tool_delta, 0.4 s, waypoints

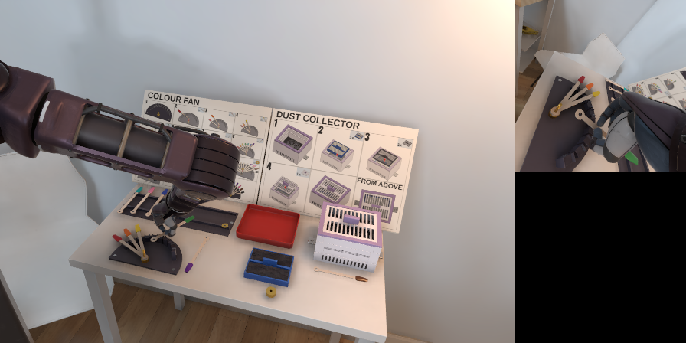R -203 668 722, 2 100 -2, -72 2 70, 0, tips 15 29 91, 16 45 92, 5 37 55, -9 34 50, -17 32 46. Base. Camera 722, 3 55 84, 100 -5 0

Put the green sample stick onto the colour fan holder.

R529516498500499436500t501505497i501494497m500500500r500500500l500501500 B500500500
